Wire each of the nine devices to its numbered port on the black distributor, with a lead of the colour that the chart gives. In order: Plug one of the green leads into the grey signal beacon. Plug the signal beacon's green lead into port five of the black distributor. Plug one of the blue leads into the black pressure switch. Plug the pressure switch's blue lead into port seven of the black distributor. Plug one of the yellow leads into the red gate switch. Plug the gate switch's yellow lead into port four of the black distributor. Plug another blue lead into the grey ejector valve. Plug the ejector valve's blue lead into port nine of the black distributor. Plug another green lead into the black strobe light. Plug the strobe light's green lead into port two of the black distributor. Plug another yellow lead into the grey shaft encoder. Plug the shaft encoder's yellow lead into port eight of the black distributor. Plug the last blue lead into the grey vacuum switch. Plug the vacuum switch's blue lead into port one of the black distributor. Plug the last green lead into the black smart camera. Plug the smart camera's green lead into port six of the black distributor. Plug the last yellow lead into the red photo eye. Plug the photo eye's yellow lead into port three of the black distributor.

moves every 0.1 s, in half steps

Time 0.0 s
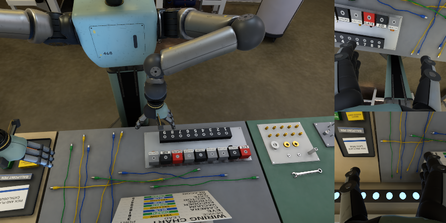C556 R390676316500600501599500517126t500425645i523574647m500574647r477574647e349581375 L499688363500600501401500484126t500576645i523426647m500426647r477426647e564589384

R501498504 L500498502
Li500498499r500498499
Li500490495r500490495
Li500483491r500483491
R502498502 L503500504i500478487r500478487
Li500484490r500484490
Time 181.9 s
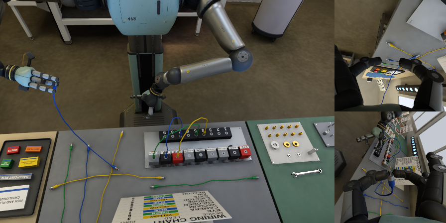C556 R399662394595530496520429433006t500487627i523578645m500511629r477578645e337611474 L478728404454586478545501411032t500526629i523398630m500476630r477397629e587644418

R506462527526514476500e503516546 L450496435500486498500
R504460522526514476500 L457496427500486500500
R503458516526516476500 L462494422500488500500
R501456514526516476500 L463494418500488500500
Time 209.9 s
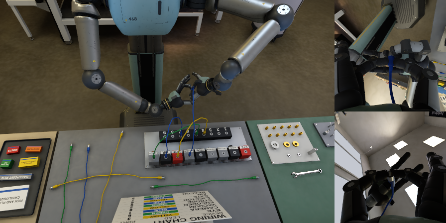C556 R548706427587468537454474585006t500487627i523578645m500511629r477578645e427675414 L545703426461579548465536413007t500514629i523413641m500490631r477417643e616608440

Rt500507496m500486492 Li500501501r500502501
Rt500500499m500499501 Li500504502r500502501
Rm500499500
Rt500500499m500501500 Lt500484489i500501500m500527478
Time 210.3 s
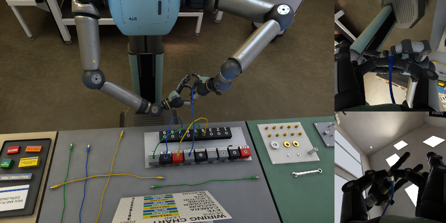C556 R548706428587468538454474585009t500485627i523578645m500512630r477578645e427674414 L545703426461579548465536413007t500514629i523417643m500490631r477421645e616608440

Rt500500499 Li500501500
Rt500499500m500501499 Li500502501
Rt500496500i500502499m500505499r500502499
Rt500492502i500513493m500508500r500512494 Li500504502
Rt500491502i500518489m500507501r500517491
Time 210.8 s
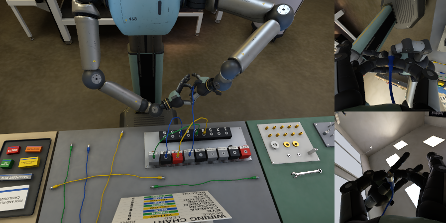C556 R548706428587468538454474585016t500482627i523580644m500516629r477580644e427675414 L545703426461579548465535413007t500515629i523419644m500490631r477422645e616608440

Rt500494502i500519488
Rt500499501i500513491r500513491
Rt500501501i500509493r500508493
R490506500r500507494
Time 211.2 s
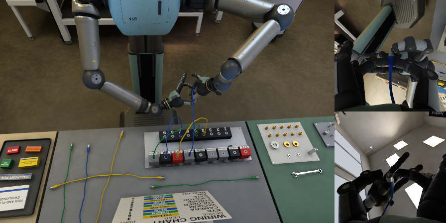C556 R548706428587468538454474585025t500478628i523599632m500520630r477598634e427674414 L545703426461579548465535413007t500515629i523421645m500490631r477422645e616608440

R477520497r500505496
R462530491
R448532486i500501499
R439534480
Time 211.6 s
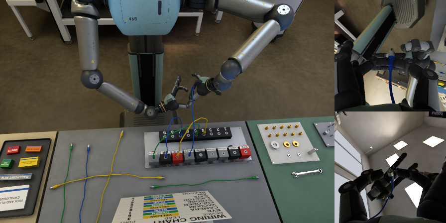C556 R541712425587468537454473585024t500478629i523602630m500520630r477602630e423677416 L545703426461579548465535413007t500515629i523421645m500490631r477422645e616608440

R436532478
R449524482r500501499
R476510495
hold
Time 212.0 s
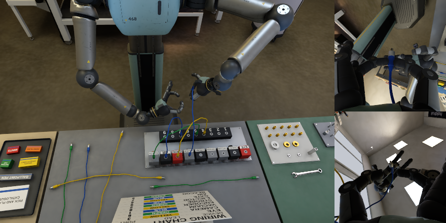C556 R531717422587468537454473585024t500478629i523602629m500520630r477601630e419678419 L545703426461579548465535413007t500515629i523421645m500490631r477422645e616608440

hold
hold
hold
hold
R496498501r500502498
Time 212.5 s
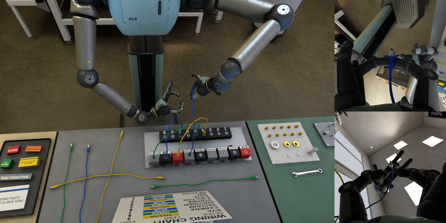C556 R532717422587468537454473585024t500478629i523602629m500520630r477601630e419678419 L545703426461579548465535413007t500515629i523421645m500490631r477422645e616608440

hold
R498498500
hold
hold
R465504499490496512500t500498500m500502501 L485512495496484501500
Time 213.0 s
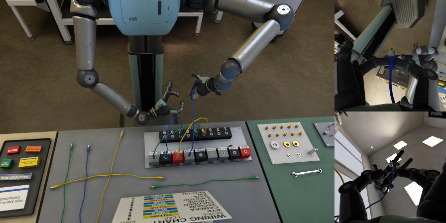C556 R532717421587468537454473585024t500478629i523602629m500520630r477601631e419678419 L545703426461579548465535413007t500515629i523421645m500490631r477422645e616608440

R429510494480494524500 L471524488492470502500
R412516489477494529500 L466530484490466502500
R413518493479492529500m500501500 L466528484488466500500
R415516495479492529500e440418457 L467528486488464500500
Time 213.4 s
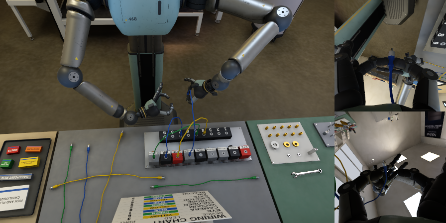C556 R515721420589491544455477586028t500477629i523602629m500522631r477601631e405662405 L538710422451581532486529405007t500515629i523421645m500490631r477422645e619613446

R417514492477492529500e436420468 L467530486488464502500
R417514494477492529500e440424477 L467530486490464502500
R417516494479492529500e448428484 L469528486490464500500
R417516494479490529500e451434491 L469528486489464498500
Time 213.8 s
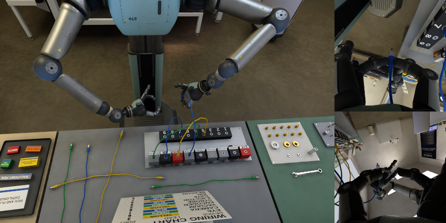C556 R497725418586518548456482588028t500477629i523602629m500522631r477601631e392645400 L531716418445582512512522403007t500515629i523421645m500490631r477422645e621618451

R419516494479490527500e453440497 L467530486489464498500
R419516494479492529500e454444503 L467530486487466498500
R421516492477492529500e458448506 L469528486489466498500
R424514487477492529500e461454510 L467528486489464498500
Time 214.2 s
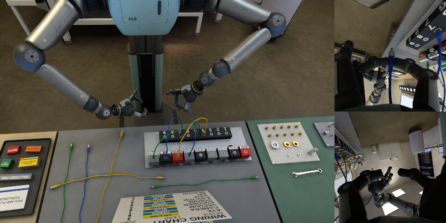C556 R480729416577543547454486588028t500477629i523602629m500522631r477601631e381633401 L525723414446584492537515408007t500515629i523421645m500490631r477422645e621624451

R427514484479492529500e466462511 L467530486489464496500
R436510474479492529500e473470509 L469530486489466496500
R446508464477492529500e483474506 L468528484489466496500e476538472
R458506451477492529500e496480499 L470528482491468496500
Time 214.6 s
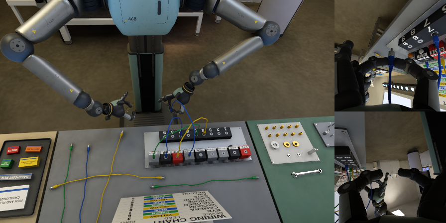C556 R465732411563565542452491587028t500477629i523602629m500522631r477601631e374626404 L518730410453584472560507420007t500515629i523421645m500490631r477422645e617632447

R464504442477492529500e503486495 L472526475493472497500
R472500432477492529500e516486487 L477524466494480499500
R479498427477494527500 L479520455496486499500
R485498424477494527500 L483518446498492498500
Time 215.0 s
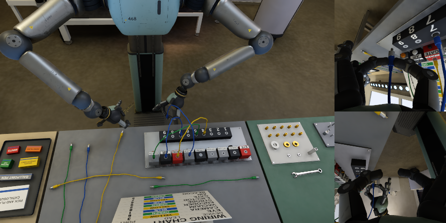C556 R458733396546583533448495585028t500477629i523602629m500522631r477601631e376622402 L513735402460583462572503431007t500515629i523421645m500490631r477422645e610639440

R484498420477494527500 L486516442498496498500
R482498422477492527500e543484473 L490514441t500484490i500501500m500527477
R482498422477492529500e548488474 L492510440
R483500426477494527500 L498504449
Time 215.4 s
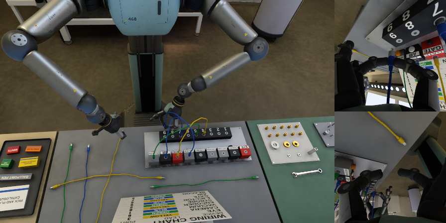C556 R454734378526594520444498583028t500477629i523602629m500522631r477601631e385618396 L510739389461583460573502432007t500515629i523422645m500490631r477422645e605640433

R484500430477494525500 L502500459
R490498459485496517500 L502498477
R497496486
hold
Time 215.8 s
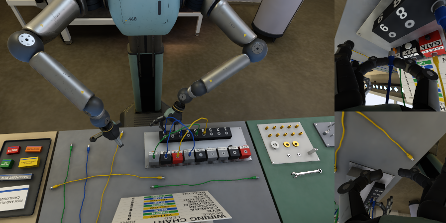C556 R451734368514599510442500581028t500477629i523602629m500522631r477601631e392615393 L510739382461583460573502432007t500515629i523422645m500490631r477422645e603640430

hold
hold
hold
R503500504 L502500502
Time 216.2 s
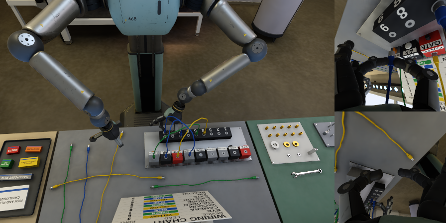C556 R451734368514599510442500581028t500477629i523602629m500522631r477601631e392615393 L510739383461583460573502432007t500515629i523422645m500490631r477422645e603640431

R503502504
hold
L500498502
hold
hold
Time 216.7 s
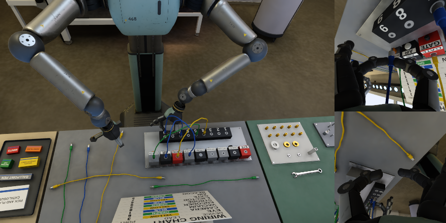C556 R452734368514599510442500581028t500477629i523602629m500522631r477601631e392616393 L511739383461583460573502432007t500515629i523422645m500490631r477422645e603640431

L501514504
L501530506
L499530506
L499522504e491508494
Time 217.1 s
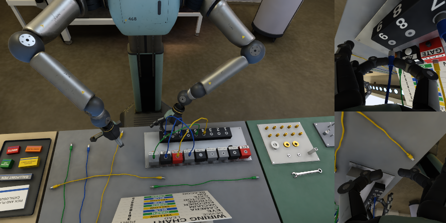C556 R452734368514599510442500581028t500477629i523602629m500522631r477601631e392616393 L511745383461583460573502432007t500515629i523422645m500490631r477422645e602643431

L500516502
L500512502500500502500
L500510502
L498508502
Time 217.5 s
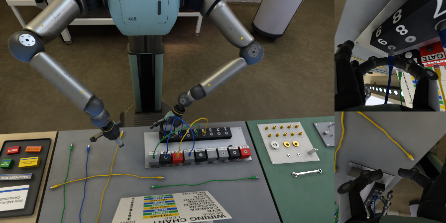C556 R452734368514599510442500581028t500477629i523602629m500522631r477601631e392616393 L511748383460583461573503432007t500515629i523422645m500490631r477422645e601644431

L499510504
L501512504
L503516504
L503520505
